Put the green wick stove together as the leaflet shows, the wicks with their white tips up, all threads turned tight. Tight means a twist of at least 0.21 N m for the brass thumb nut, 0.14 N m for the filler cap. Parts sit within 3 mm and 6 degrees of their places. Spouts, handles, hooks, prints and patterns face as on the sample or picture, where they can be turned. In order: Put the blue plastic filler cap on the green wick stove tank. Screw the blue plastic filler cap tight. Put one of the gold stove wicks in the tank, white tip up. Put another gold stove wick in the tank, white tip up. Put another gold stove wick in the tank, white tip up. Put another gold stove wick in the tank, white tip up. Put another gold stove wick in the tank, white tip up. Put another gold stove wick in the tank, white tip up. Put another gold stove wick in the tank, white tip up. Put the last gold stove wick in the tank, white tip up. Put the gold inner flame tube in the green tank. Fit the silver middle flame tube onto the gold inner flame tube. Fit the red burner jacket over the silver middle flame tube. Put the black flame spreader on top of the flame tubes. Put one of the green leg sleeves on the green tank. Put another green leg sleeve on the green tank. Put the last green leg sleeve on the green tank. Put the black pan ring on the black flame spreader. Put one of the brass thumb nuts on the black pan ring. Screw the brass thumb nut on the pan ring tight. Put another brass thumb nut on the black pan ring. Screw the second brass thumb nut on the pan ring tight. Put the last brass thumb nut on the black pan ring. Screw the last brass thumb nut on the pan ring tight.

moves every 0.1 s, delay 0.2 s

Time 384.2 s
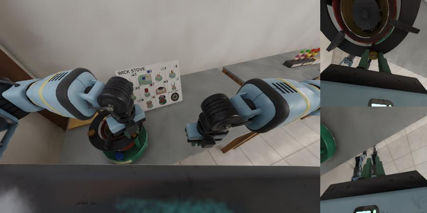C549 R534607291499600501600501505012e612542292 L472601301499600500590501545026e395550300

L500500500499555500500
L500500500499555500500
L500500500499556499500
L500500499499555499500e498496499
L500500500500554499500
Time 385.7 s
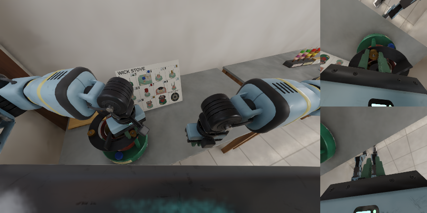C549 R534607291499600501600501505012e612542292 L472601300499600501412500453026e395547301

L500500499499555500500
L500500499499555500500
L500500499499555500500
L500500499499555500500e500497500
L500500499499551500500
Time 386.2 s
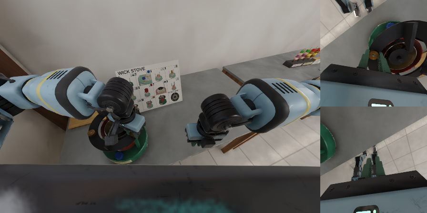C549 R534607291499600501600501505012e612542292 L472601301499600501415499552026e395547301

L500500499499532500500
L500500499499512500500
hold
hold
L500500500499497500510
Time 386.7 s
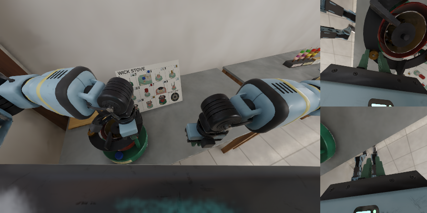C549 R534607291499600501600501505012e612542292 L472601301499600501469499595026e395546301

L500500500499491500500
L500500500500473500500
L500500500500455500500
L500500500500447500500e501500501
L500500500500445501500
